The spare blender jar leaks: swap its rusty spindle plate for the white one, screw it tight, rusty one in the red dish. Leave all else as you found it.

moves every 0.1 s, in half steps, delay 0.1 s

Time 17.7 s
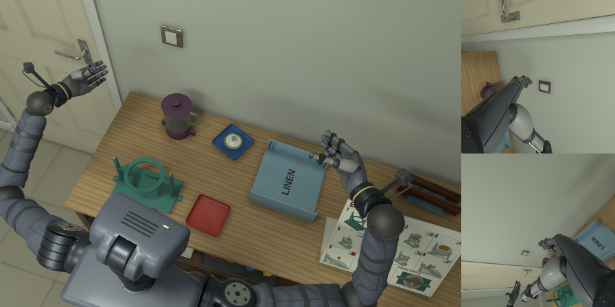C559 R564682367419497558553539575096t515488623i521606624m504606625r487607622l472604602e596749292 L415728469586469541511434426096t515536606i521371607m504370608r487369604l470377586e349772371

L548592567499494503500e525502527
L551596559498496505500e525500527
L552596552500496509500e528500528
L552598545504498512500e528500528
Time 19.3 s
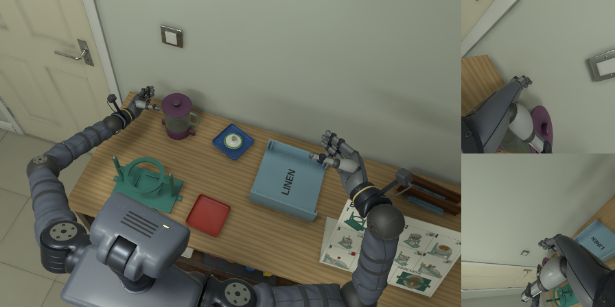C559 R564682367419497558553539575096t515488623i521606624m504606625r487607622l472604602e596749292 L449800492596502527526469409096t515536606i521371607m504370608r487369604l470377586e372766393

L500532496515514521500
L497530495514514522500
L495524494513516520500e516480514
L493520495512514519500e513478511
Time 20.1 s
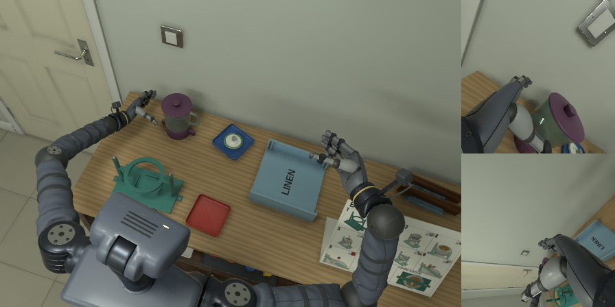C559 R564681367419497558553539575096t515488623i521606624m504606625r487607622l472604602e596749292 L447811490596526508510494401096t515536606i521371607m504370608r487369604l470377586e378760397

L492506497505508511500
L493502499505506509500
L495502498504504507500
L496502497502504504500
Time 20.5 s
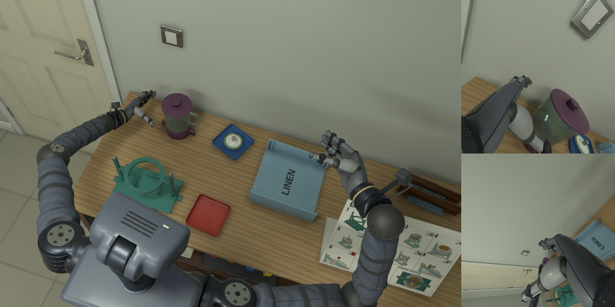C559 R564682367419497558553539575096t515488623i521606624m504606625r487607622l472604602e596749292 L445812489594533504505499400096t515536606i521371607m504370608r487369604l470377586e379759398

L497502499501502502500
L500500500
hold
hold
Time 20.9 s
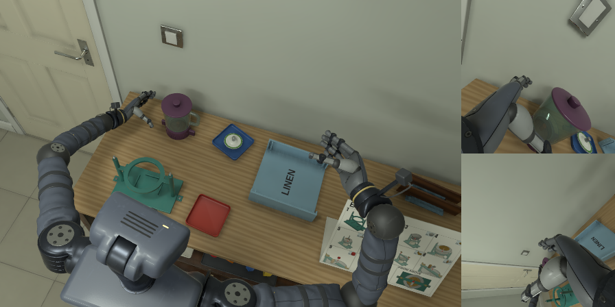C559 R564682367419497558553539575096t515488623i521606624m504606625r487607622l472604602e596749292 L445813489594534503504500400096t515536606i521371607m504370608r487369604l470377586e379759398

hold
L514504502t500494506i500507507m500507507r500507507l502508508
L530510502t500488509i500512510m500512510r500512510l502512511
L547514503t500488509i500512510m500512510r500512510l501506506
L552516505t500491506i500507505m500506504r500508506l500503502
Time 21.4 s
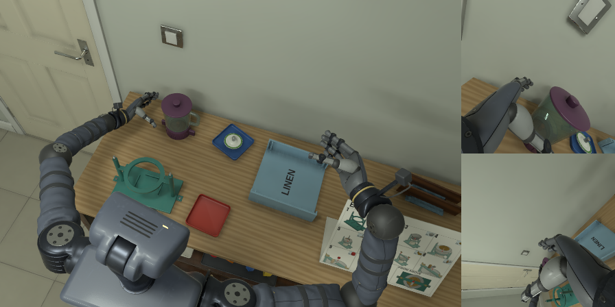C559 R564681367419497558553539575096t515488623i521606624m504606625r487607622l472604602e596749292 L449814489594534503504500400096t515529613i521379615m504378616r487378612l472388597e383761399

L549514504502500499500t500494504i500506504m500506504r500505504
L539510502t500496502r500504502
L535506502t500498502i500504502m500502501
L532504501t500485504i500513504m500509502l499497498
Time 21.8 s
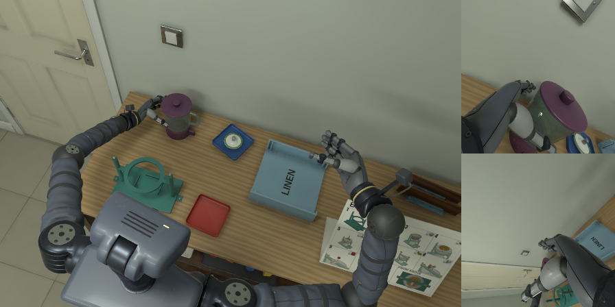C559 R564682367419497558553539575096t515488623i521606624m504606625r487607622l472604602e596749292 L459817490594534503503500400096t515520619i521386620m504385621r487385617l473392599e391764400

L530502501t500502498i500501500m500501500
L525502501t500503498i500497499
L516500501t500505498i500494498
Lt500495502i500501501m500501501
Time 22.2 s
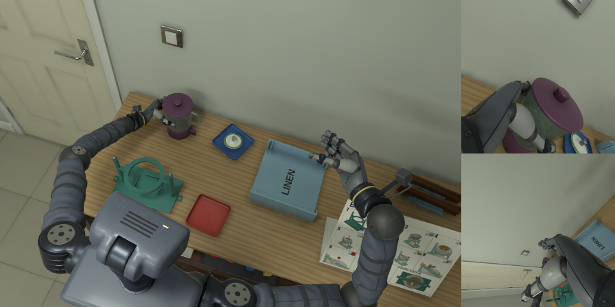C559 R564682367419497558553539575096t515488623i521606624m504606625r487607622l472604602e596749292 L465817490594534503503500400096t515519619i521388620m504387621r487386617l472389597e394765400

L500500500t500481505i500510503m500506502
Lt500496502i500504502m500501501r500504503l500504503
Lt500479505i500512504m500505501r500507504l500506504
Lt501456502i499524505m500511501
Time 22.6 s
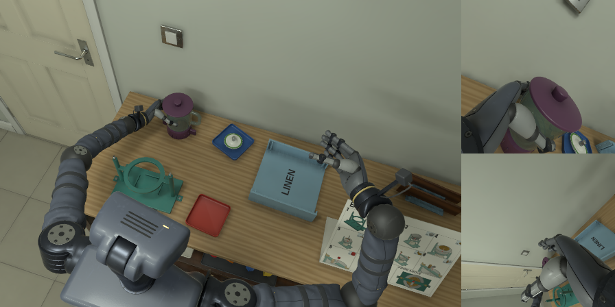C559 R564681367419497558553539575096t515488623i521606624m504606625r487607622l472604602e596749292 L465817490594534503503500400096t515516620i521389621m504390622r487388619l472391599e394765400

L500500500t502440498i499533505m500516502
Li499533505m500515501
L500492500t502440496i499535505m500517502r500502501l500502501
L500484500
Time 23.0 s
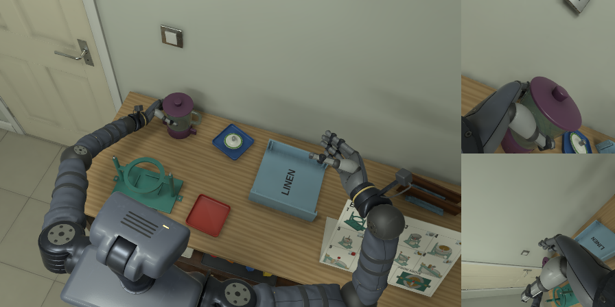C559 R564682367419497558553539575096t515488623i521606624m504606625r487607622l472604602e596749292 L465817490594534503503500400096t515512622i521391621m504392623r487392621l472395601e394765400

L501474502t503441496r500509502l500501501
L498468501503500496500
L497468499501500493500
L499472498t506442495i500536505m501518502r501510502
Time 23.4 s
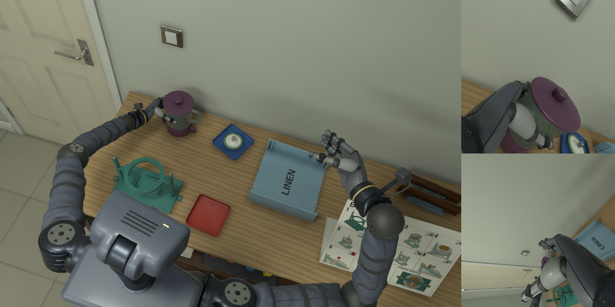C559 R564682367419497558553540575096t515488623i521606624m504606625r487607622l472604602e596749292 L465813491594533503503501400096t512511623i520391621m503391623r487393621l472396602e391762401

L500480500500500496500
hold
L499498498
Lt503445495i500538505m501521502
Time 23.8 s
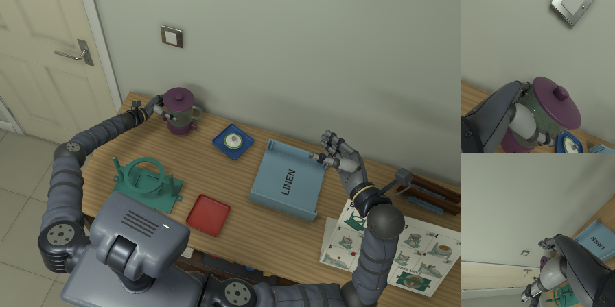C559 R564682367419497558553540575096t515488623i521606624m504606625r487607622l472604602e596749292 L465810491595531503504500400096t515509623i520389621m503390623r487393621l472396603e390761401

hold
hold
Ri499500500m500493500r500499500
Ri497500500m500467494r500480501l501492504
Ri495500500m501445473r501448487l503463506
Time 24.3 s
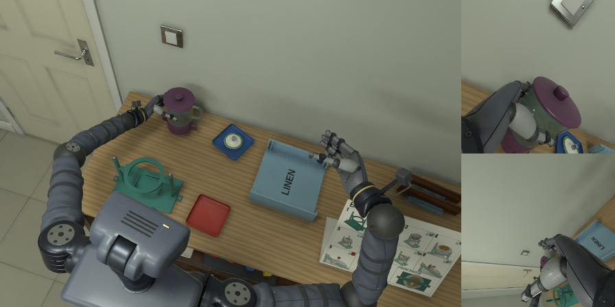C559 R564682367419497558553539575096t515488623i521606624m504601625r487605622l472604602e596749292 L465810491595530503503500400096t515509623i520389621m503390623r487393621l472396603e390761401

Ri495500500m502450457r502438457l507439486 Lt502446496i500540506r501512503
Rm502473461r502459447l506448460
Rl504474456
Rm501497492r501499488l501496472 Lt501446496i500540505r501510502
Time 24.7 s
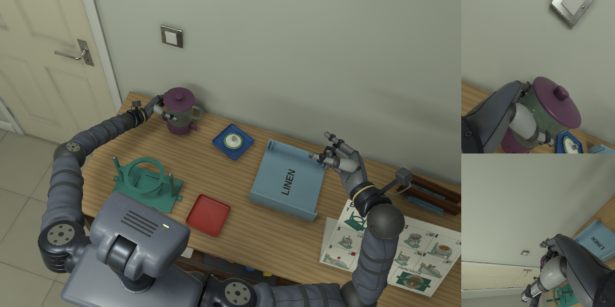C559 R564682367419497558553540575072t515488623i515605624m506544581r489540575l479539578e596749292 L465810491595530503503500400096t515509623i520389621m503390623r487393621l472396603e390761401

Rm500500495r501500498
Rr500500498l500501497
Rl500500498
Rr500500498
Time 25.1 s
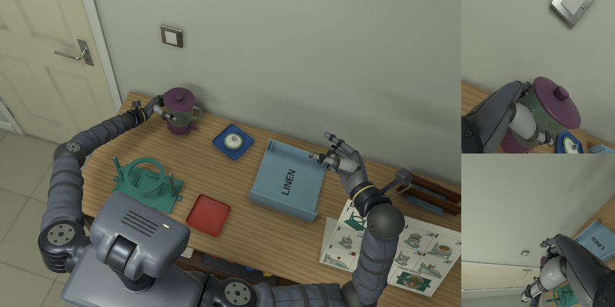C559 R564682367419497558553539575072t515488623i515605624m506544575r490540568l479539560e596749292 L465810491595530503503500400096t515509623i520389621m503390623r487393621l472396603e390761401

Rr500500498l500500499 Lt501447496
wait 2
L504492491
L511486478502504499500e484486499
L524474459502506499500
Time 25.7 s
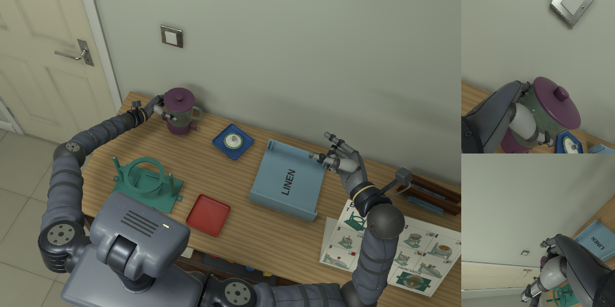C559 R564682367419497558553540575072t515488623i515605624m506544575r490540566l478539560e596749292 L466809489595530503503500400096t514509623i520389621m503390623r487392621l472396603e388760401

L536464439500510500500t502448496i500541505m501522502r501511503
L545458425499512498500
L549454421501514497500
L550454418500514500500t503449497r501513503
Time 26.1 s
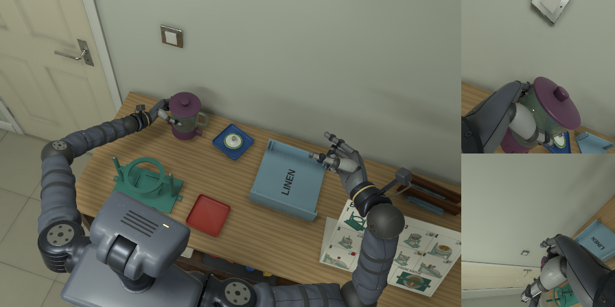C559 R564682367419497558553539575072t515488623i515605624m506544575r490540566l478539560e596749292 L474802476595530496496500400096t514509623i521389621m503390623r487392621l472396603e379757398

L550456418500512500500
L551460415499512498500
L552464413501512497500
L552466413501510497500
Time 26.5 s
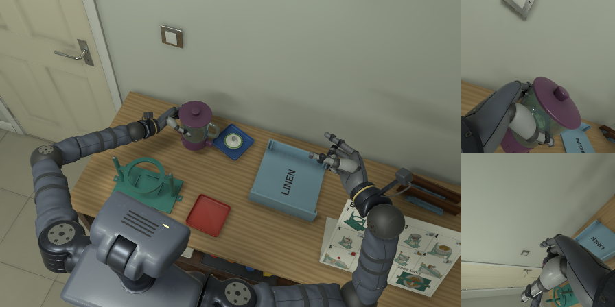C559 R564682367419497558553539575072t515488623i515605624m506544575r490540566l478539560e596749292 L485794458594530488487500401096t514509623i521389621m503390623r487393622l472396603e373763394

L551470411501508497500
L551470411501508497500
L550474409499508498500e515552481
L550478409e522550482
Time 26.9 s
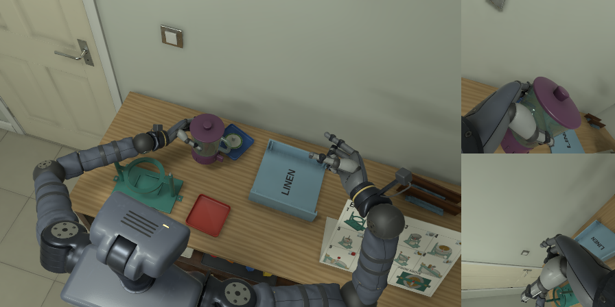C559 R564682367419497558553539575072t515488623i515605624m506544575r490540566l478539560e596749292 L496788439594530482481500402096t514509623i521389621m503390623r487393622l472396603e374777389

L552482408501504497500
L549486407501506497500
L549490407
L549498407500506500500
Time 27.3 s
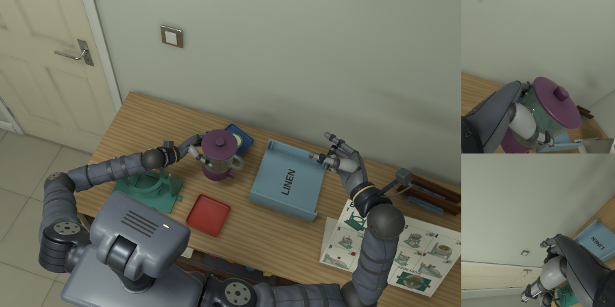C559 R564682367419497558553539575072t515488623i515605624m506544575r490540566l478539560e596749292 L507785419593530479478500402096t514509623i521389621m503390623r487393622l472396603e382789384

L549508407499506498500e544548475
L547520408501506497500i500542505m501522502r500513503e543550469
L545528409501508497500
L544538415500508500500
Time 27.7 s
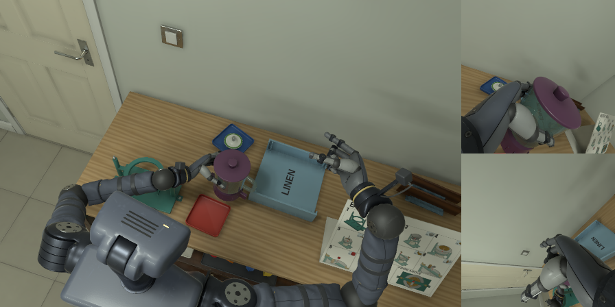C559 R564682367419497558553539575072t515488623i515605624m506544575r490540566l478539560e596749292 L518788399592529475474501403096t515510623i521389621m503390623r487393622l472396603e391800377

L541546418500508500500
L539554419499508498500
L538556422499506498500e532542445
L538558424500506500500
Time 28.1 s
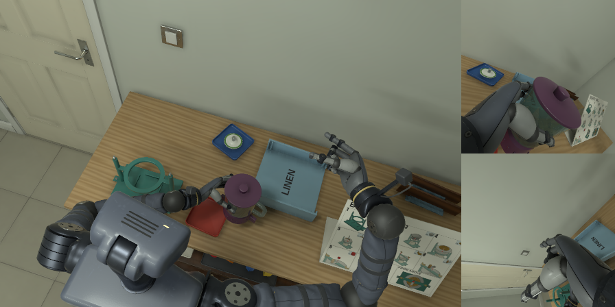C559 R564682367419497558553539575072t515488623i515605624m506544575r490540566l478539560e596749292 L527799381591529470469500405096t515510623i520389621m503390623r487393622l472396603e399810366

L534558431500506500500
L524556450499506498500
L510550475
L501540493
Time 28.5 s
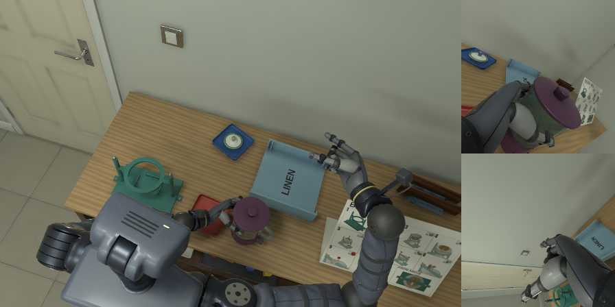C559 R564682367419497558553539575072t515488623i515605624m506544575r490540566l478539560e596749292 L534812368590529467465501406096t515510623i520389621m503390623r487393622l472396603e403815356

L498530501500500500500
L498516501
hold
hold
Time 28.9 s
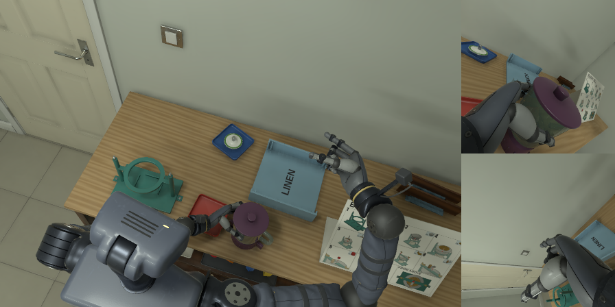C559 R564682367419497558553539575072t515488623i515605624m506544575r490540566l478539560e596749292 L533817368590529467465501406096t516510623i521389621m504390623r487393622l472396603e403816353

hold
hold
Lt500448497i500543505r501512503
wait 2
R496500500499498503500
R490504503499494507500
R483508506497490513500
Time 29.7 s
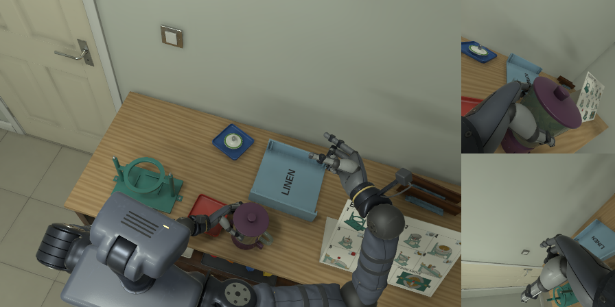C559 R563682367418496557550541576072t515488623i515605624m506544575r490540566l478539560e596750292 L533817368590529467465501406096t516510623i521389621m504390623r487393622l472396603e403816353

R477512507494486519500e498514501
R471514508493482526500e497518499
R466516508491480534500e496524505 Lt499448496
R462518508488476542500e494532505
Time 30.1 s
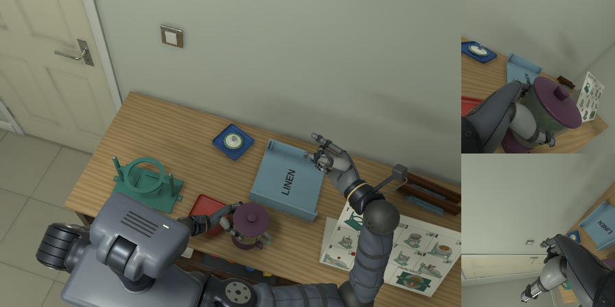C559 R557684368413482547531553579072t515488623i515605624m506544575r490540566l478539560e595754293 L533817368590529467465501406096t516510623i521389621m504390623r488393622l472396603e403816353

R461520507484470548500e493536504
R463520503481468555500e491540500
R469518500478466563500e487548497
R475516499473466570500e485552497
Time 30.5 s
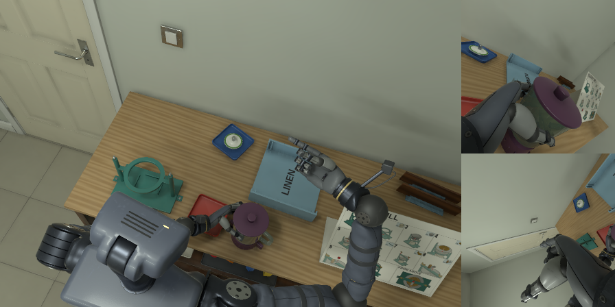C559 R549687369418452531488568573072t515488623i515605624m506544575r490540566l478539560e593762293 L533817368590529467465501406096t516510623i521389621m504390623r488393622l472396603e403816353

R487518500467464576500e482552496
R497518499462462580500e478558489
R512520501459462586500e475560482
R525526505455460591500e471562474
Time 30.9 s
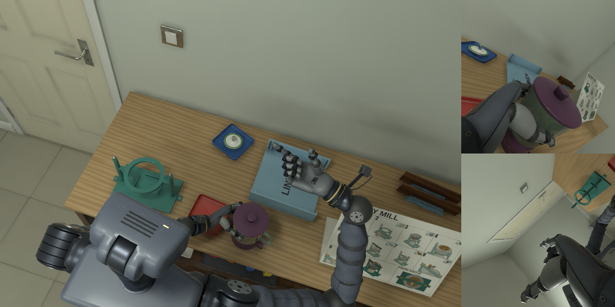C559 R550690369451419532431559543072t515488623i515605624m506544575r490540566l478539560e589775290 L533817368590529467465501406096t516510623i521389621m504390623r488393622l472396603e403816353

R539536509450458595500e468562469
R552546514447458599500e465560462
R560558516447460602500e460558453
R568574519447460602500e456554446
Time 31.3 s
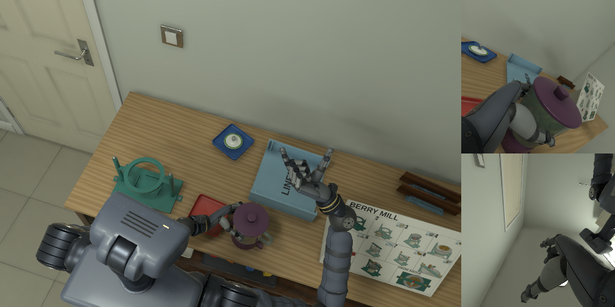C559 R563700373501419558400501502072t515488623i515605624m506544575r490540566l478539560e582787282 L533817368590529467465501406096t516510623i521389621m504390623r488393622l472396603e403816353

R568592519446460604500e454548441
R567608517447460606500e451542435
R560620512449462607500e449536432
R552630505451466606500e448528430
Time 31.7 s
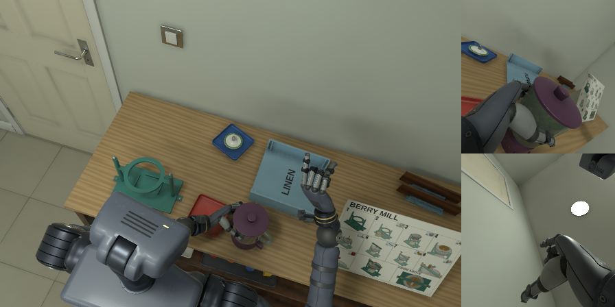C559 R578724377528463589432427490072t515488623i515605624m506544575r490540566l478539560e571796268 L533817368590529467465501406096t516510623i521389621m504390623r488393622l472396603e403816353

R542640499453470605500e447522428
R535660493452476608500e443518428
R526690489447486606500e435516430
R512706480442494597500
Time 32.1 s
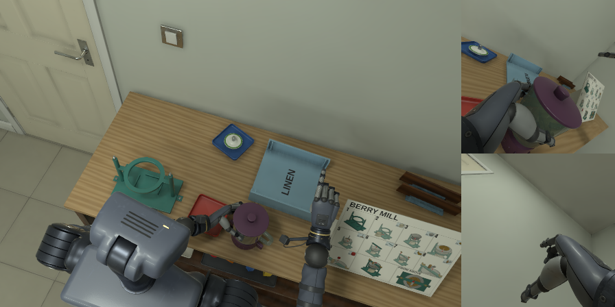C559 R586762376518519597506402518072t515488623i515605624m506544575r490540566l478539560e559800252 L533817368590529467465501406096t516510623i521389621m504390623r488393622l472396603e403816354

R492704468445496589500
R473690456448498583500
R456670446452498577500
R447646440457498569500e444496457
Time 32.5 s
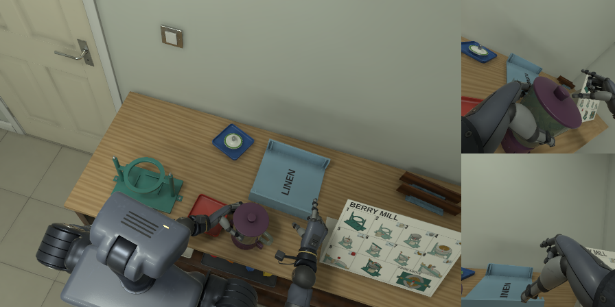C559 R580805367490558581559438551072t515488623i515605624m506544575r490540566l478539560e545801240 L533817368590529467465501406096t516510623i521389621m504390623r488393622l472396603e403816354

R441622438462498562500e447494462
R440600441467498553500e454492467
R445578445472498546500e463490472
R451558453477498539500e470490477
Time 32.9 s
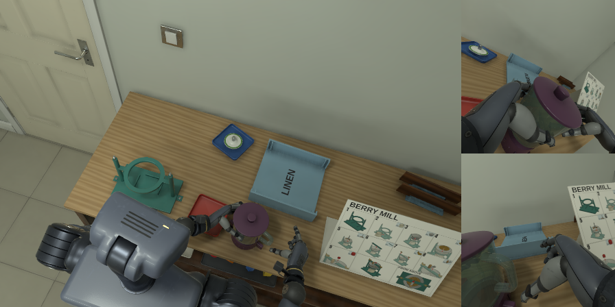C559 R566828353462566565576481562072t515488623i515605624m506544575r490540566l478539560e535799233 L533817368590529467465501406096t516510623i521389621m504390623r488393622l472396603e403816354

R461542464483500529500e477490482
R471528474488500520500e485492488 Lt498448496i499544504m501522502r501512502
R483516484493498513500e492496493
Re496498497
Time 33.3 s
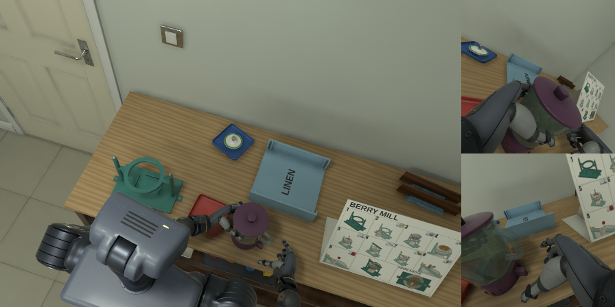C559 R559835347451564559577500564072t515488623i515605624m506544575r490540566l478539560e531798230 L533817368590529467465501406096t516510623i521389621m504390623r488393622l472396603e403816353

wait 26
Li499543505r501512503
hold
hold
hold
hold
hold
hold
